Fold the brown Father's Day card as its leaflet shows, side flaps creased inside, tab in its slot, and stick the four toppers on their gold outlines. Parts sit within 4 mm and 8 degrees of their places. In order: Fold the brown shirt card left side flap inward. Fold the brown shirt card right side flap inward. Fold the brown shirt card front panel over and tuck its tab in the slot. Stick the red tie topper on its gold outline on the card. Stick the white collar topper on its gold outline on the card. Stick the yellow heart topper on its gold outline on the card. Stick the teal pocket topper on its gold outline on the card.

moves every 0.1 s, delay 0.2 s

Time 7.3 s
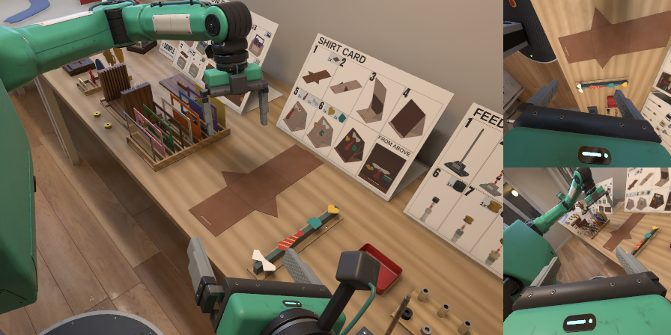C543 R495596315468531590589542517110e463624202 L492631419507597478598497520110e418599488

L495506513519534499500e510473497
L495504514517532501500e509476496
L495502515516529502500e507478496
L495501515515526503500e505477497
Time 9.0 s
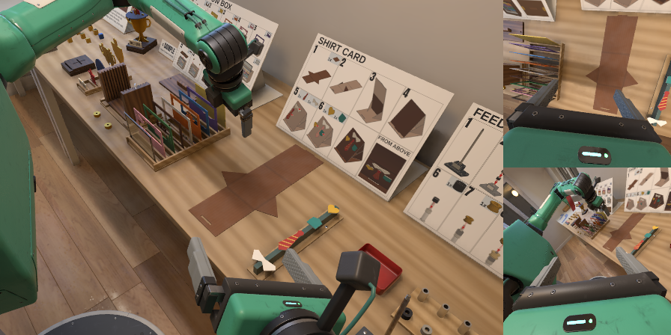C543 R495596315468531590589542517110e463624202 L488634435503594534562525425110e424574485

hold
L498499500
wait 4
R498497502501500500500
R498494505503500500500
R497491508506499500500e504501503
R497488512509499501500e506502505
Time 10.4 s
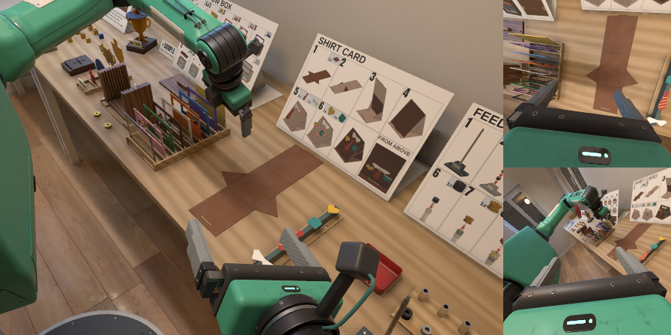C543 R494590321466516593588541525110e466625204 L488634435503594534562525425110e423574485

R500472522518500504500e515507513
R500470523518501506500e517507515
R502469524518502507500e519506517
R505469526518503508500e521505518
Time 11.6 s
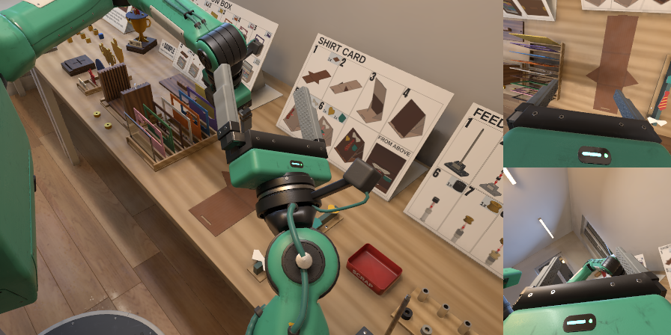C543 R502561355487455588580548537110e490627225 L488634435503594534562525425110e423574486

R504524546485509510500e527477525
R500531545482509511500e526476526
R496538542478508510500e525473527
R493544536475508508500e524468526
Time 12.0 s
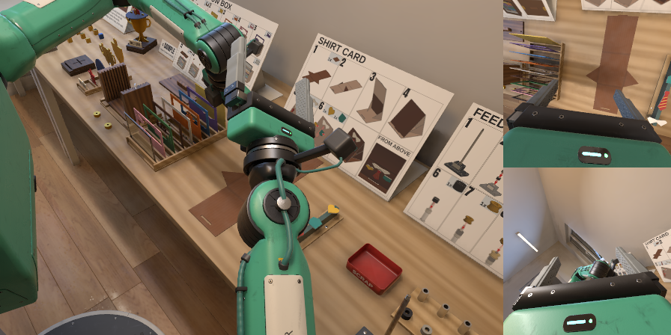C543 R505567374505465594574564520110e502620236 L488634435503594534562525425110e423574486

R490550529472507506500e522465525
R488554520470507503500e519464525
R489556511469506501500
R490555502468506499500
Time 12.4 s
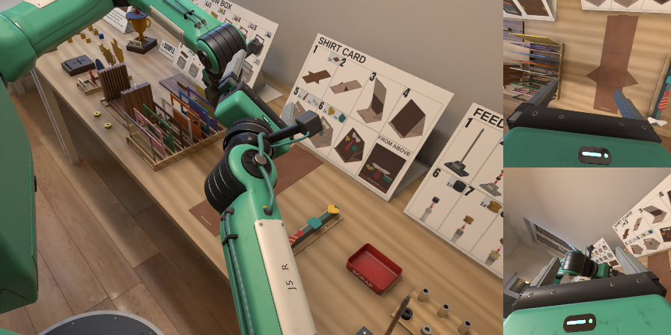C543 R502589390519506598566573483110e513605250 L488634435503594534562524425110e423574486

R492553493468505497500e511463523
R494549485469505495500e509464519
R498543479471504494500e506466517
R499537475472504494500e505468515
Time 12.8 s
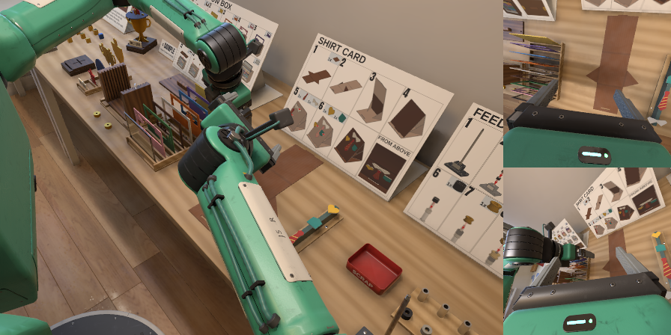C543 R499610391526543587565558451110e517594257 L488634435503594534562524425110e423574486

R501531472474504495500e503471513
R502524472477503495500e501475512
R503519473480503495500e500479511
R503514476483503496500e500482509
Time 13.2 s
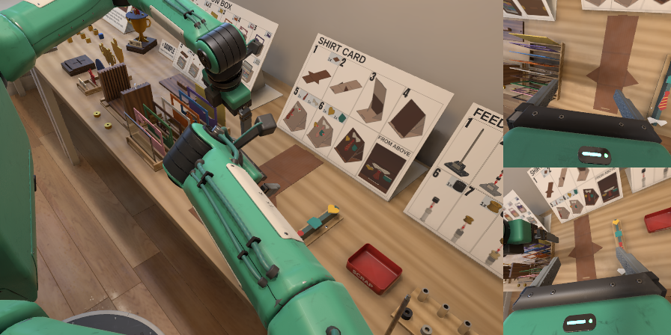C543 R499626381536570562566528430110e519581263 L488634435503594534562524425110e423574486

R503509481486502497500e500486507
R502506485490502497500e500490506
R501503491494501498500
R500501496
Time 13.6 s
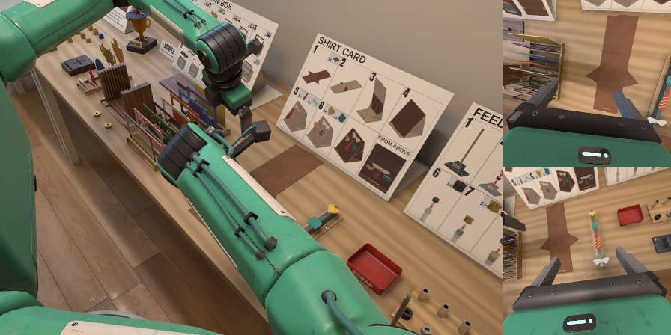C543 R501633371542580542564506424110e519573266 L488634435503594534562524425110e423574486

R500499499499500500500
R499499499
hold
hold
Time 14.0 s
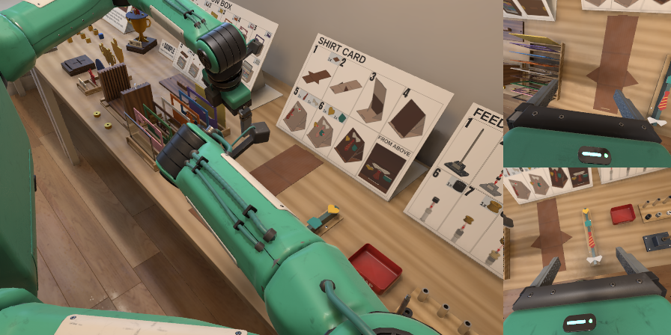C543 R501634368544582537564500423110e519572267 L488634435503594534562524425110e423574486

hold
hold
R498499499
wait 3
B500502501
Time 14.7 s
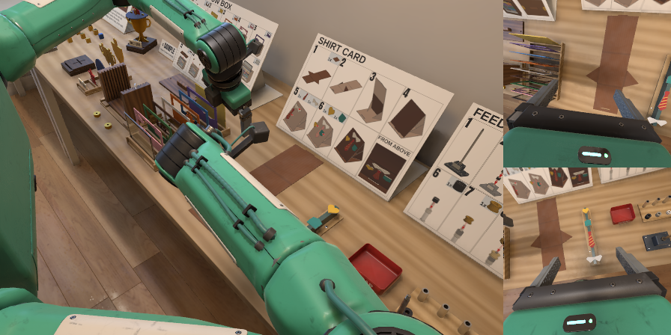C543 R501634368544582537564500423110e519571267 L488634435503594534562524425110e423574486

B500512506
B500526513
L497500503500500500500 B500535517
B500534517
B500521511
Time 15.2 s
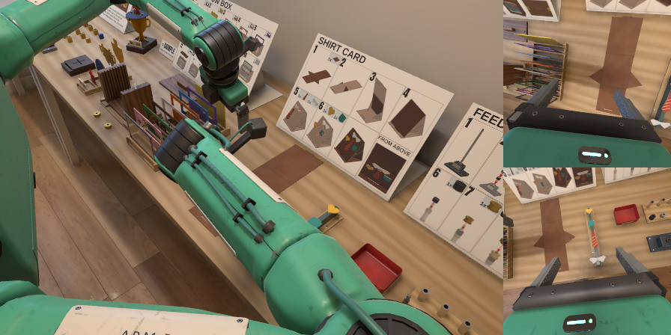C543 R499634373543582538565501424110e518571274 L485633440503594534563525426110e419574491

L501498495
hold
hold
hold
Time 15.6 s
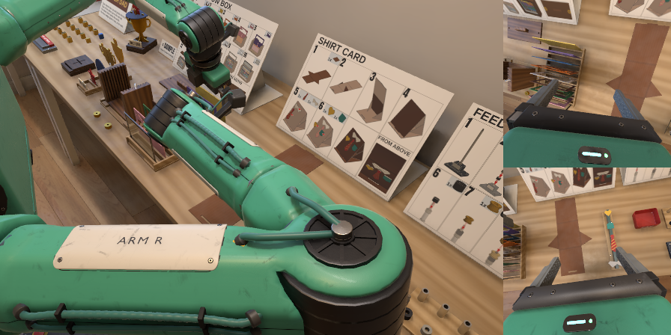C543 R493634388542582538568500426110e516572286 L476634454502594534565525428110e411574500

hold
hold
hold
hold
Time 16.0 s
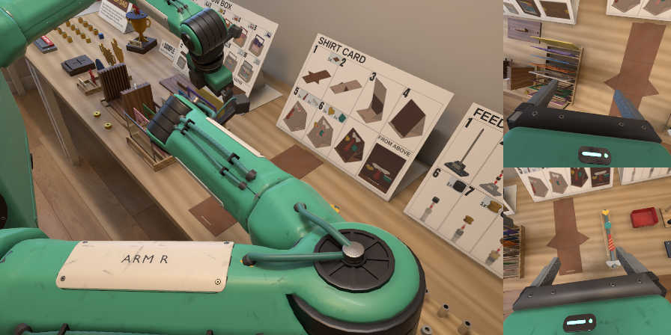C543 R493634387542582539568500426110e516571287 L477634454501594534565525429110e410574500

hold
hold
R488517506504500495472 L499513496498499504464
R477535512508500490460 L500528492497498509460
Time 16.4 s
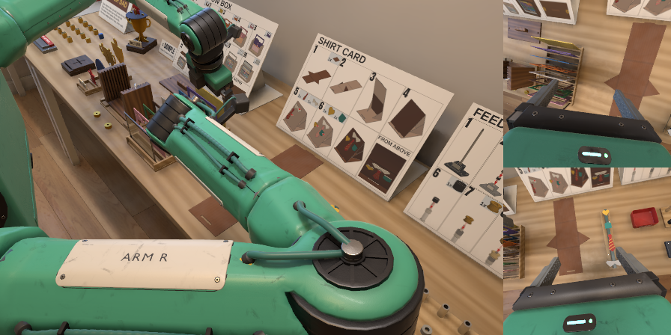C543 R493634387542582539568500426110e516571287 L477634453501594534565525428110e410574500

R472544515510500489460 L501536491497497511460
R472542515510500489460 L501535491496497510460
R470542514510500489465 L499535491496497509460
R470542514510500488460 L499534492497498508460
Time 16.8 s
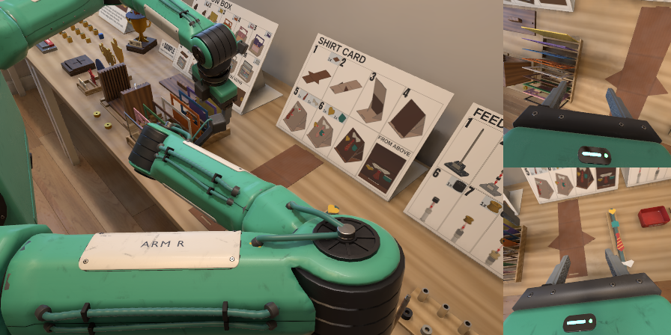C543 R486645391550573546567500426062e518583298 L477643451491595531564529429070e415579498

R472543514510499489500 L499532494498499506470
R475544512509499490500 L500529496499499503500e509513493
R484544507506500493500 L500528498
R492539503 L500526499500500500500
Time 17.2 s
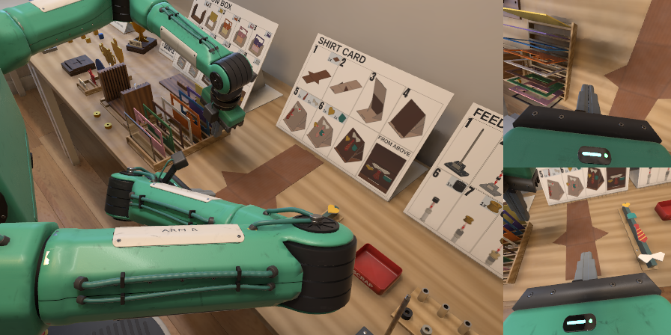C543 R475663397561557555567500426000e515605317 L477658448479594526563534430000e421588495

R498524500501500499500 L499517499
R499508499
R499500499
hold
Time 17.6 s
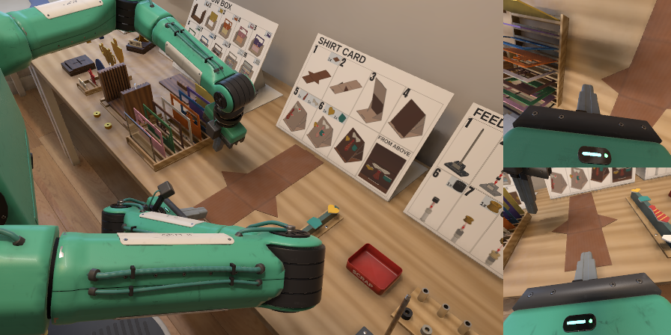C543 R470679400564550558567500426000e510618323 L478669448477594525563534430000e423592493

hold
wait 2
L500498499
hold
L500499499
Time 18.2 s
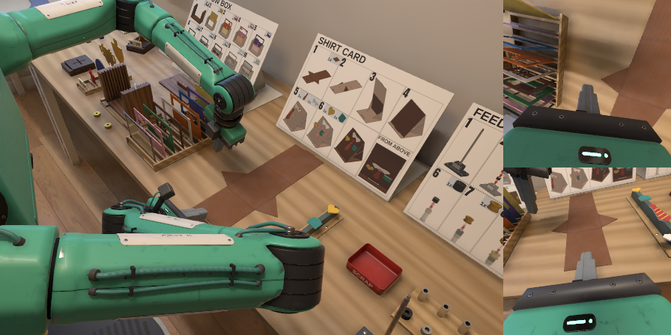C543 R470679400564550558567500426000e510618323 L478669448478594525563534430000e422592493

hold
hold
R501506502
R503513505
R504516506
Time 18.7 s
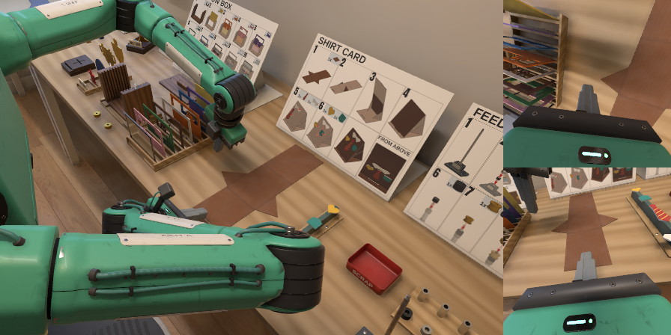C543 R470679400564550558567500426000e510618323 L478669448478594525563534430000e423592493

R504514506e498502504
R502508504e499500504
R500502501
hold
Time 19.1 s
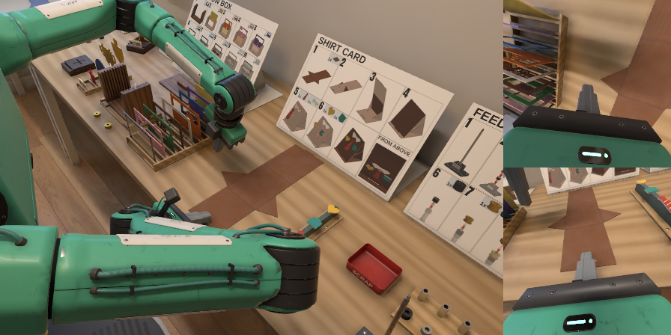C543 R472686402564550558567500426000e509621324 L478669448478594525563534430000e423592493

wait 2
R500500499
R499501499
R496501496
R492502492
R490502490
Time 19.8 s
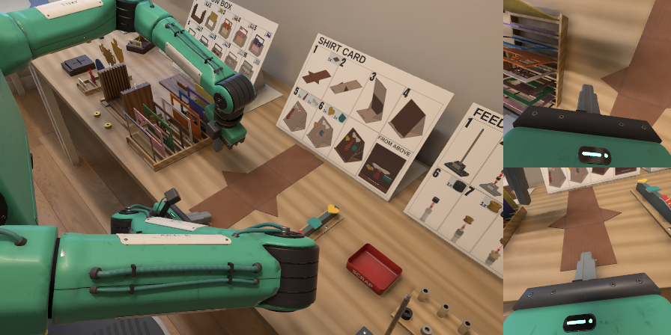C543 R472686403564550559567500426000e508621325 L478669448478594525563534430000e423592493

R490502490
R492502493
hold
hold
